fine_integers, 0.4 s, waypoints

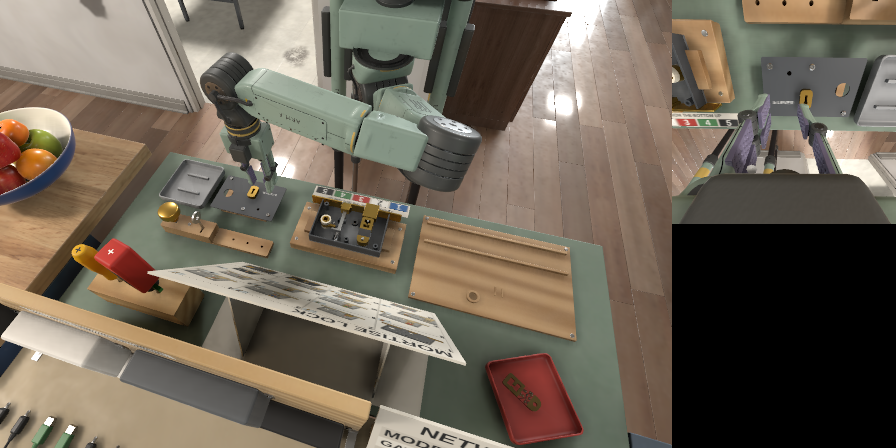R 496 -207 92, 0 1 -100, 0 -100 -1, 35. Base. Camera 931 109 687, -51 -17 -84, -28 96 -2
49570,-20672,9231,-31288,-38,31,3535,0,0,0

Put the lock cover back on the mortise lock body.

49103,-24317,6936,-31361,-27,-16,3535,-5,15,0
